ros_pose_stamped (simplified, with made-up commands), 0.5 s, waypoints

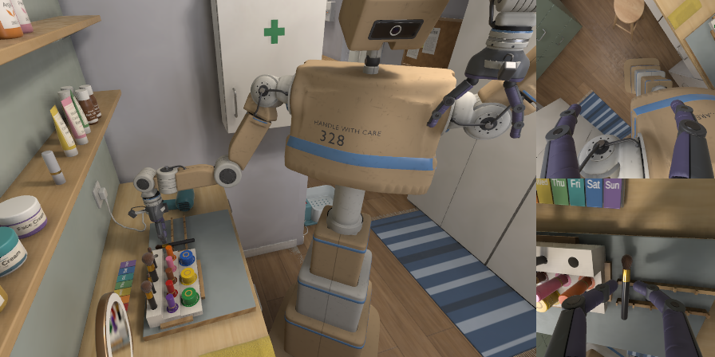R 268 -601 865, 8 13 -99, -77 -62 -14, 22, tips 0 -19 146, 0 19 147. L 169 227 1387, 0 0 -100, 0 -100 0, 126, tips 0 75 146, 0 -74 147. Base. Camera 844 52 1620, -78 -32 -54, -38 93 -1
right_pose: {position: {x: 0.2676, y: -0.6006, z: 0.8651}, orientation: {x: -0.901, y: 0.428, z: -0.007, w: 0.075}}
right_gripper: {position: 0.0216}
right_thumb: {thumb_x: 0.0000, thumb_y: -0.0194, thumb_z: 0.1461}
right_index: {index_x: 0.0000, index_y: 0.0188, index_z: 0.1466}
left_pose: {position: {x: 0.1693, y: 0.2266, z: 1.3872}, orientation: {x: 1.000, y: 0.000, z: -0.001, w: 0.001}}
left_gripper: {position: 0.1261}
left_thumb: {thumb_x: 0.0000, thumb_y: 0.0746, thumb_z: 0.1460}
left_index: {index_x: 0.0000, index_y: -0.0741, index_z: 0.1465}
base: {forward: 0.0000, left: 0.0000, turn_left: 0.000}

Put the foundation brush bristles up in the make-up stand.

right_pose: {position: {x: 0.2699, y: -0.5969, z: 0.8327}, orientation: {x: -0.900, y: 0.428, z: -0.007, w: 0.076}}
right_index: {index_x: 0.0000, index_y: 0.0187, index_z: 0.1469}
left_pose: {position: {x: 0.1693, y: 0.2264, z: 1.3872}, orientation: {x: 1.000, y: 0.000, z: -0.001, w: 0.001}}
base: {forward: 0.0000, left: 0.0001, turn_left: 0.000}
